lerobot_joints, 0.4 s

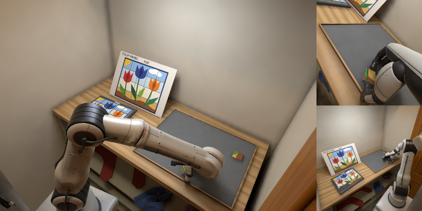R joints 65 13 108 19 79 -123, 382 -351 11, -3 11 -99, 95 32 0, 25, tips 23 33 156, 24 97 156, 9 62 104, -14 57 92, -30 56 83. Torso joints 357. Base. Camera -213 -435 858, 73 28 -62, 39 -92 4
{"j1.pos": 64.5, "j2.pos": 12.9, "j3.pos": 108.0, "j4.pos": 19.2, "j5.pos": 79.2, "j6.pos": -123.1, "grip.pos": 18, "thumb_x.pos": 23.1, "thumb_y.pos": 33.4, "thumb_z.pos": 155.9, "index_x.pos": 23.8, "index_y.pos": 96.7, "index_z.pos": 156.0, "middle_x.pos": 9.0, "middle_y.pos": 61.9, "middle_z.pos": 103.6, "ring_x.pos": -13.7, "ring_y.pos": 57.3, "ring_z.pos": 92.1, "little_x.pos": -30.0, "little_y.pos": 55.9, "little_z.pos": 83.0, "t1.pos": 357.2, "forward.pos": 0.0, "left.pos": 0.0, "turn_left.pos": 0.0}

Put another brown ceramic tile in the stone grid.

{"j1.pos": 63.5, "j2.pos": 9.6, "j3.pos": 108.8, "j4.pos": 18.2, "j5.pos": 80.7, "j6.pos": -121.2, "grip.pos": 7, "thumb_x.pos": 23.7, "thumb_y.pos": 39.2, "thumb_z.pos": 153.2, "index_x.pos": 24.2, "index_y.pos": 91.3, "index_z.pos": 155.0, "middle_x.pos": 9.0, "middle_y.pos": 61.9, "middle_z.pos": 96.0, "ring_x.pos": -13.6, "ring_y.pos": 57.1, "ring_z.pos": 85.5, "little_x.pos": -29.9, "little_y.pos": 57.0, "little_z.pos": 78.2, "t1.pos": 357.2, "forward.pos": 0.0, "left.pos": 0.0, "turn_left.pos": 0.0}
